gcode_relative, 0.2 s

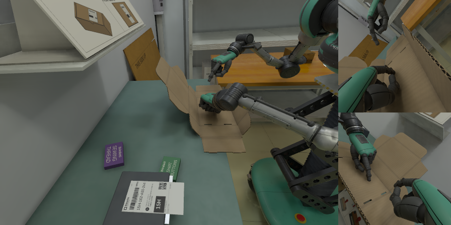R 469 -159 862, 21 23 -95, 83 47 30, 0, tips 33 78 94, 29 110 121, 5 40 64, -10 37 58, -22 37 54. L 525 40 796, 24 -22 -94, -11 96 -26, 0, tips 33 -78 95, 29 -111 121, 5 -40 64, -10 -37 59, -22 -38 55. Base. Camera 604 647 1201, 11 -84 -54, -99 -9 -7

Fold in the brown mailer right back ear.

T1 G91 G1 X38.0 Y-32.5 Z-7.3 A-5.3 B4.4 C0.3 S0.0
